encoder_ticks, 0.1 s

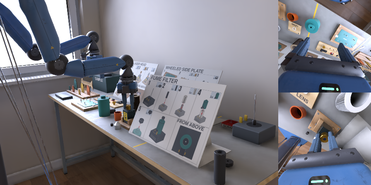R joints 22 6 87 0 -92 127, 444 -365 864, 0 0 -100, 51 -86 0, 26. L joints -32 25 82 0 -107 32, 506 -53 991, 0 0 -100, 0 100 0, 94. Torso joints 803. Base. Camera -408 -1196 1208, 73 65 -23, 65 -76 -5
2303,2116,3032,2049,996,3493,26,1681,2337,2979,2048,829,2415,94,803,0,0,2048

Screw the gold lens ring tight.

2303,2116,3032,2049,997,3806,16,1681,2337,2978,2048,829,2415,94,803,0,0,2048
